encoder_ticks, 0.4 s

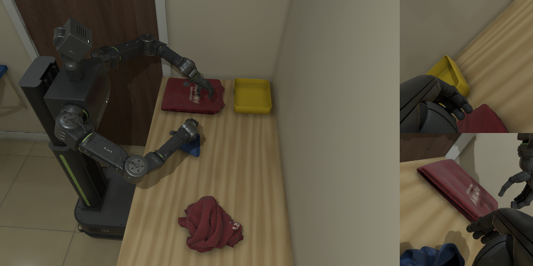R joints 67 25 -77 84 99 -52 -43, 513 43 88, 0 17 -98, 1 98 17, 81, tips 13 -11 103, 18 90 104, 3 89 106, -11 90 102, -24 88 86. L joints 70 59 -74 104 52 -65 50, 576 264 132, 0 0 -100, -100 0 0, 37, tips 13 -15 104, 17 -64 105, 3 -64 105, -10 -64 103, -23 -67 91. Torso joints 705. Base. Camera 641 -968 1265, -5 65 -76, 100 8 1
2805,2330,1172,3004,3170,1454,1557,81,13,-11,103,18,90,104,3,89,106,-11,90,102,-24,88,86,2843,2715,1206,3233,2640,1308,2614,37,13,-15,104,17,-64,105,3,-64,105,-10,-64,103,-23,-67,91,705,0,0,2048

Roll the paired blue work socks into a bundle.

2806,2323,1172,2997,3170,1450,1550,81,13,-11,104,18,89,104,3,89,105,-11,90,102,-23,87,87,2843,2715,1206,3233,2641,1308,2614,37,13,-15,104,17,-64,105,3,-65,105,-11,-65,103,-23,-66,92,705,0,0,2048
